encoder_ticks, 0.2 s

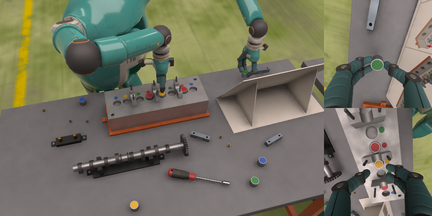R joints 121 58 -95 125 108 -71 -43, 346 -89 164, 1 0 -100, -64 77 0, 35, tips 0 -26 146, 12 26 147, -12 25 147. L joints 109 59 -113 79 -66 63 2, 557 278 63, 1 0 -100, 86 -51 1, 23, tips 0 20 145, 12 -20 146, -12 -19 146. Torso joints 470. Base. Camera 811 -712 991, -37 50 -78, 81 59 -1
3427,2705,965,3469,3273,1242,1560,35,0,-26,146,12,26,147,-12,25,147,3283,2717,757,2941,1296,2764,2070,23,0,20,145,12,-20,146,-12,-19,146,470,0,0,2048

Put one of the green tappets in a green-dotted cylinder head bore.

3455,2754,968,3448,3329,1208,1528,35,0,-26,146,12,25,147,-12,25,147,3331,2711,756,3029,1287,2769,2166,8,0,13,142,12,-12,144,-12,-14,144,471,0,0,2048
